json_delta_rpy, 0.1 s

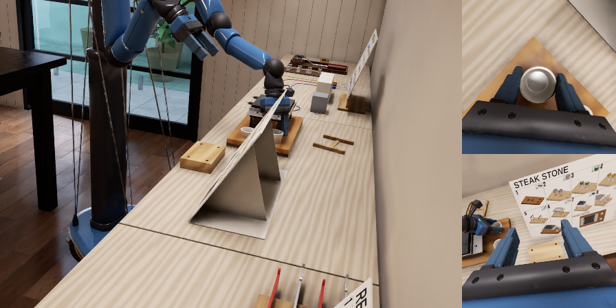R 497 -313 351, 76 6 -64, 7 -100 0, 71. L 656 -57 65, 28 -30 -91, -72 -69 0, 56. Base. Camera 1117 -1517 603, -36 85 -38, 90 43 10

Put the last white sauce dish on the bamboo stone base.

{"left": {"position": {"x": 0.1, "y": -0.1, "z": -2.0}, "grip": 0.49}}
